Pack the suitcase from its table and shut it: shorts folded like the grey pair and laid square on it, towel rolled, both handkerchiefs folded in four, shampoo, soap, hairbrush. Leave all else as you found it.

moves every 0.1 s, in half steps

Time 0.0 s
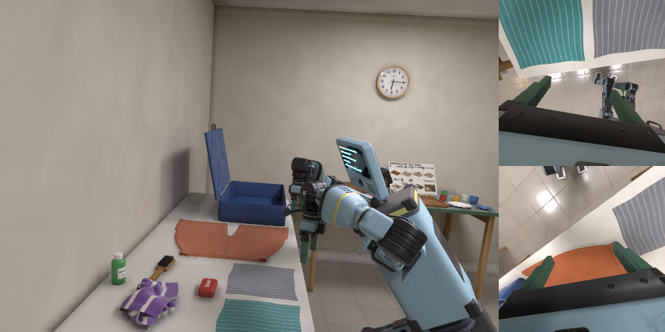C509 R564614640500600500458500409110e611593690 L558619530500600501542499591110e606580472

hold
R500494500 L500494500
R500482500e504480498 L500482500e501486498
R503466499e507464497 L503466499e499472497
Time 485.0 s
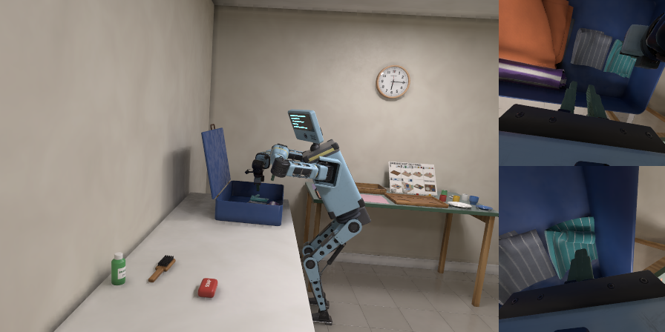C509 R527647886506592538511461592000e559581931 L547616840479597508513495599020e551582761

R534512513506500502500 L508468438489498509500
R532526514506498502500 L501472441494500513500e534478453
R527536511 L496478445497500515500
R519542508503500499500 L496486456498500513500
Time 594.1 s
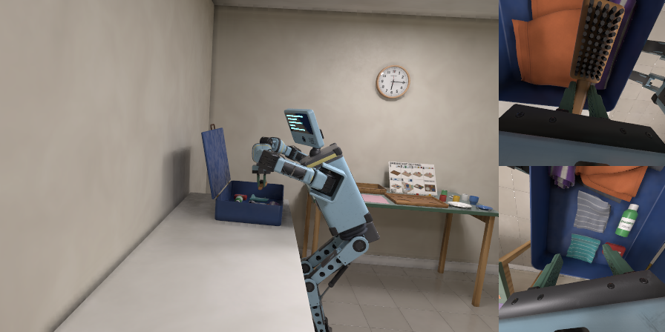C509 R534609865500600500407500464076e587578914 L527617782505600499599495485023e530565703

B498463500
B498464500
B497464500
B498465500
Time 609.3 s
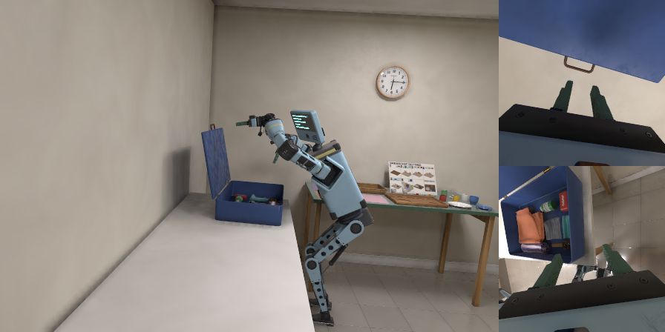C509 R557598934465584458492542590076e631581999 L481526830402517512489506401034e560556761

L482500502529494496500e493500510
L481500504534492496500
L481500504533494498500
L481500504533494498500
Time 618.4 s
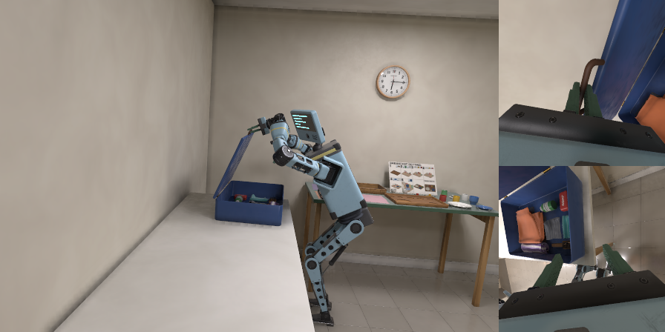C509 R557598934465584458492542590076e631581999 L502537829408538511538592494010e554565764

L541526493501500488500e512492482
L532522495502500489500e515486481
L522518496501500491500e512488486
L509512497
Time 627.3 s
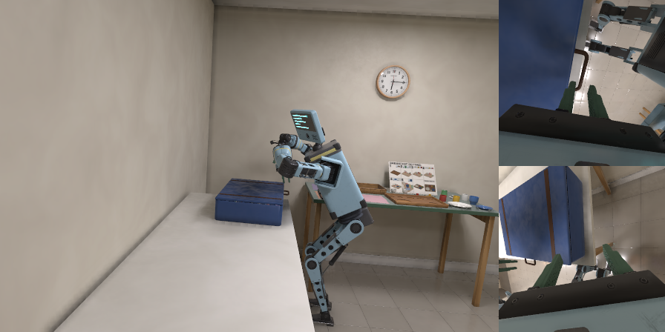C509 R557598934465584458492542590076e631581999 L569615821521598498597479488024e561579747

L489466502
L494484501
hold
hold
B499500500
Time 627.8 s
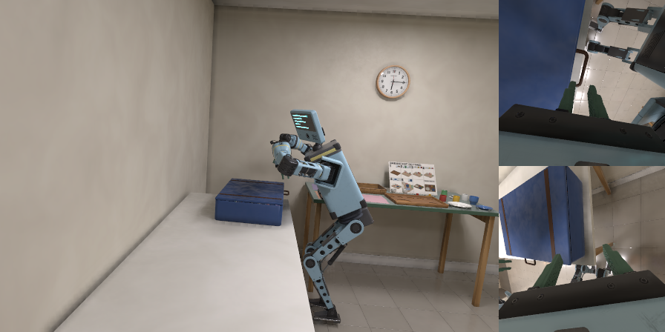C509 R557598934465584458492542590076e631581999 L568610822521598498597479489024e560577748

B492501501
B479503503
B465506505
B453508506
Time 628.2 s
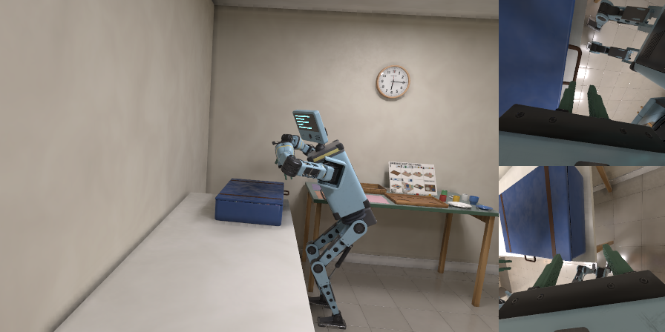C509 R563599931466584457491542590076e638581999 L575610819521598498597479489024e569577745

B445509507
B442509507
B444508507
B449507507
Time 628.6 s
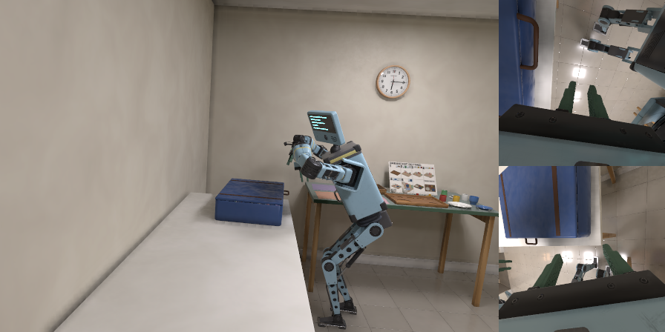C509 R584598922467584457490542590076e658581992 L598610810521598498597479491024e595577735

L497500501 B459506506
B472505504
B486502502
hold
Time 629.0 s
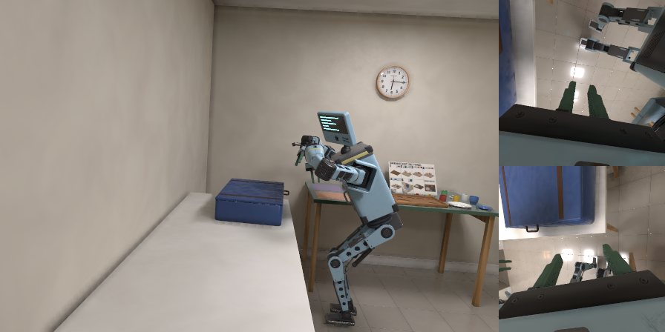C509 R599598915467584457488542590076e669581988 L615610804520598499598480493024e610577730

hold
hold
hold
hold
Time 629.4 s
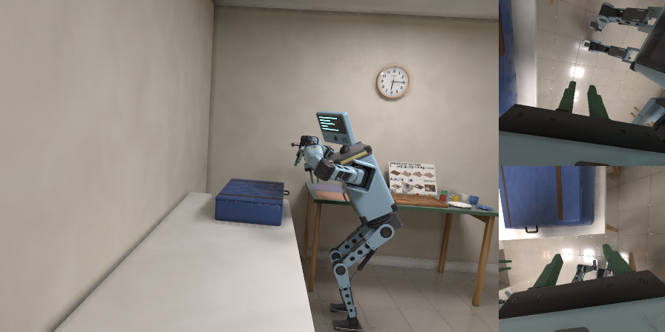C509 R598598916467584456488542590076e669581988 L613610804521598498598479493024e609577730

hold
hold
hold
hold
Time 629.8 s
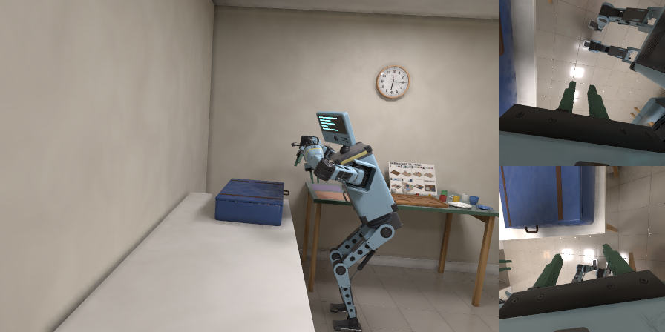C509 R598598916467584456488542590076e669581988 L614610804521598498598479493024e609577730

hold
hold
hold
hold
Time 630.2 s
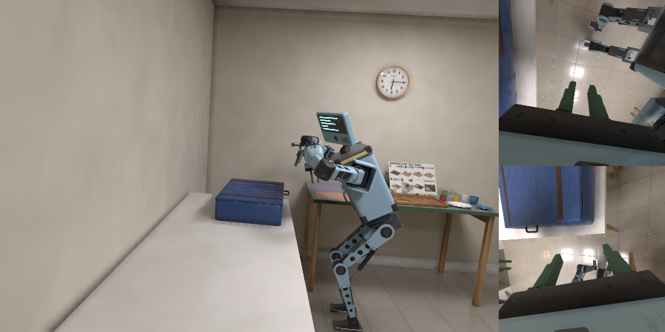C509 R598598916467584456488542590076e669581988 L614610804521598498598479493024e610577730

done
